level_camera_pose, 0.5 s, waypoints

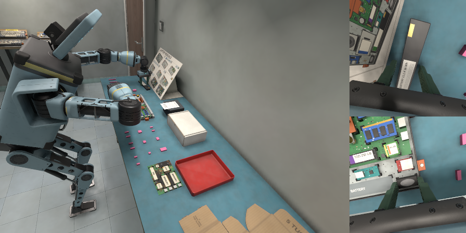R -268 680 910, 14 99 8, 43 1 -90, 44. L -212 691 1451, -1 100 1, -84 0 -54, 51. Base. Camera 713, 5 58 81, 100 -9 0
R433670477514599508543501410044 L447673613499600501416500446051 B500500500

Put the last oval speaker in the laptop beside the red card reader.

R434671478514599508543501410034 L447674613500600501416500446011
